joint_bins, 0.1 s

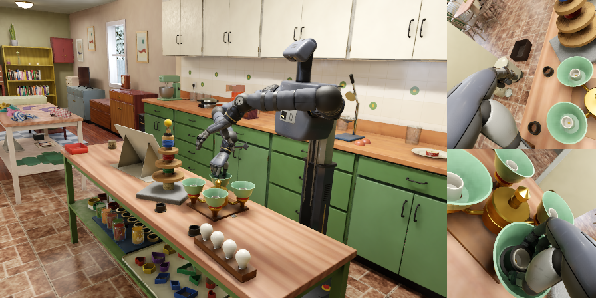R joints 62 42 -97 117 -153 56 -118, 446 -66 94, 0 1 -100, 85 52 0, 23, tips 14 21 124, 14 73 124, 6 45 63, -10 43 56, -22 41 51. L joints 107 47 -107 104 83 -48 28, 572 142 317, 0 0 -100, -83 56 0, 96, tips 15 22 117, 21 -116 118, 4 -117 119, -12 -117 116, -28 -112 97. Torso joints 746. Base. Camera 1112 1329 663, -42 -87 -26, -90 43 3

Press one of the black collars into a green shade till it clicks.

129 128 128 129 129 129 128 20 128 128 128 128 128 128 128 128 128 128 128 128 128 128 128 128 128 128 128 128 128 128 255 128 128 128 128 128 128 128 128 128 128 128 128 128 128 128 128 128 128 128
